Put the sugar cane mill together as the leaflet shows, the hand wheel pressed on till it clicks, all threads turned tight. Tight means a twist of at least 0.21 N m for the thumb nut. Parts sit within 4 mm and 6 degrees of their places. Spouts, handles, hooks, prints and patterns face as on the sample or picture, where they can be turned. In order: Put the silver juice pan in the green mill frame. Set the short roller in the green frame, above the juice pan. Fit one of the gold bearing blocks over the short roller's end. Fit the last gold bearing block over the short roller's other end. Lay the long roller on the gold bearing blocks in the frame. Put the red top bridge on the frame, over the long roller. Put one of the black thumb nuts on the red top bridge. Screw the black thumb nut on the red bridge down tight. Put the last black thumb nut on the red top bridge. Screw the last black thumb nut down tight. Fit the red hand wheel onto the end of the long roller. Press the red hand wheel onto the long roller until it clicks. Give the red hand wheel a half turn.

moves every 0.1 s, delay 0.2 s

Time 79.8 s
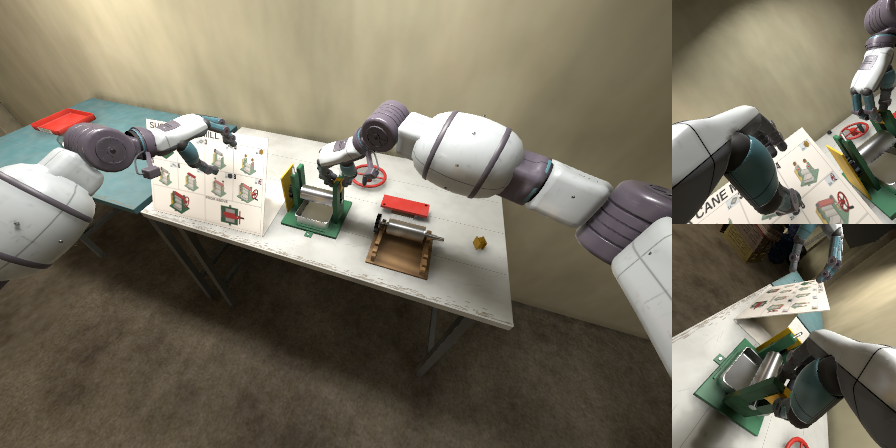C549 R504626402509595531406498535017t522537653i534574654m509575654e614578310 L424601399528585545454553428066t521485654i529399655m506399654e348597258 E500548

R500510499e500505498
R500508499e500504499
R500504500e500501499
hold
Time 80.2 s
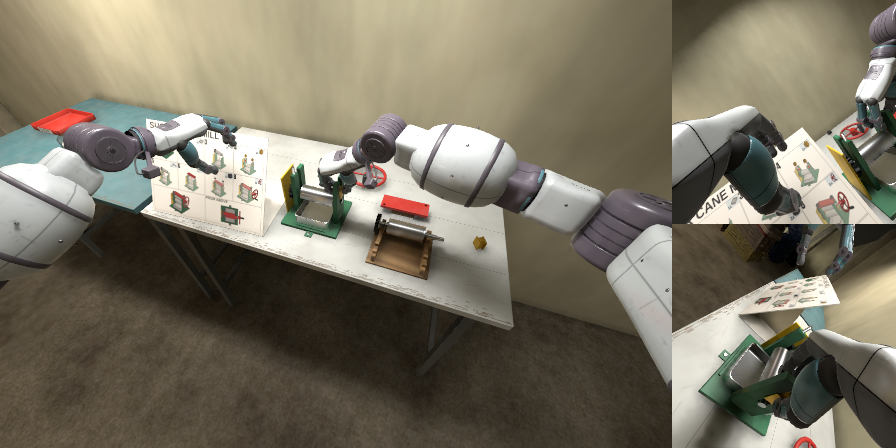C549 R504631402509595531406498535017t522537653i534574655m509575654e613580310 L424601399528585545454553428066t521485654i529399655m506399654e348597258 E500548

hold
hold
hold
Le496493501
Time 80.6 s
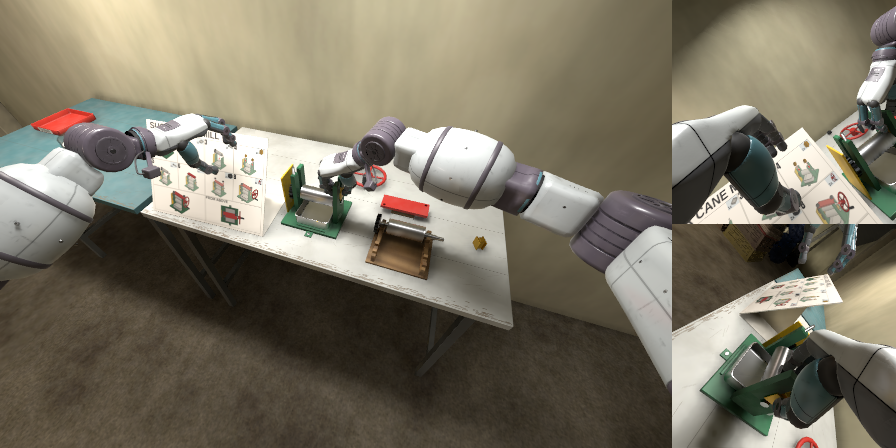C549 R504633402509595531406498535017t522537653i534574654m509575654e613580310 L424601399528585545455553429066t521485654i529399655m506399654e348597258 E500548

Le490481500
Le486473500
Le486470500
Le488472501
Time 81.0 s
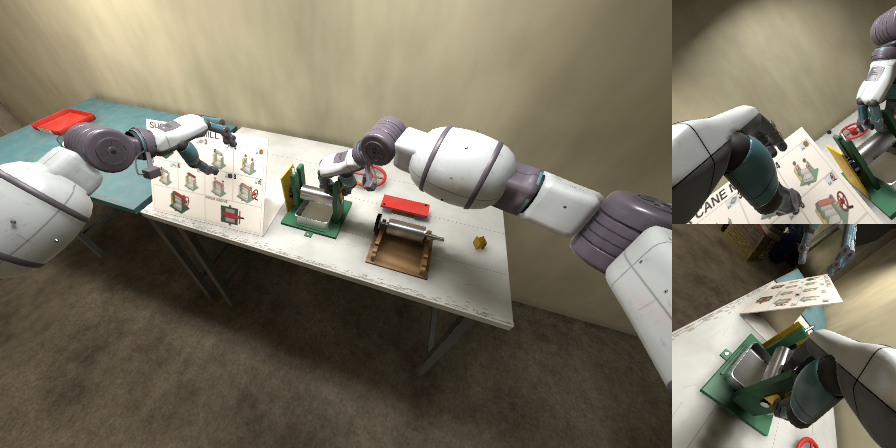C549 R504632402509595531406498535017t522537653i534574654m509575654e613580310 L424600399528585545454553429066t521485654i529399655m506399654e345591258 E500548

Le489473501
Le490474501
Le492475501
Le493476501
